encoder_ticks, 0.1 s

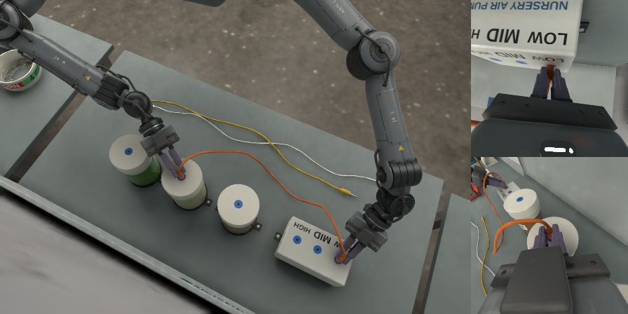R joints 77 21 -113 102 7 -33 85, 520 134 196, 58 70 -42, 77 -64 0, 14. L joints 48 64 -68 43 -25 37 56, 595 630 109, 72 -32 -61, 40 92 0, 13. Torso joints 477. Base. Camera 757 381 998, -37 -12 -92, -29 96 -1
2921,2282,759,3206,2123,1668,3010,14,2595,2775,1269,2532,1765,2467,2685,13,477,0,0,2048

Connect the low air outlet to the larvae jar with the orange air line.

2921,2281,760,3204,2122,1668,3010,30,2598,2774,1267,2527,1763,2470,2684,30,477,0,0,2048
